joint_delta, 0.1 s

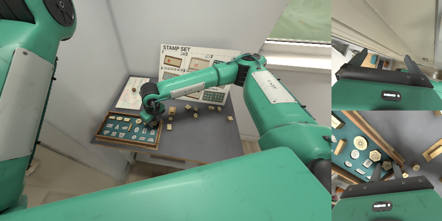R joints 86 24 -99 115 -99 81 -120, 454 -28 35, 0 1 -100, 53 -85 0, 33. L joints 116 -16 3 83 -141 -112 -74, 238 295 767, -39 76 -52, 68 -15 -72, 110. Torso joints 554. Base. Head -12 52. Camera 128 -17 558, 60 -13 -79, -21 -98 0

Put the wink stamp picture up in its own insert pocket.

R509500508502513507499500 B500500500
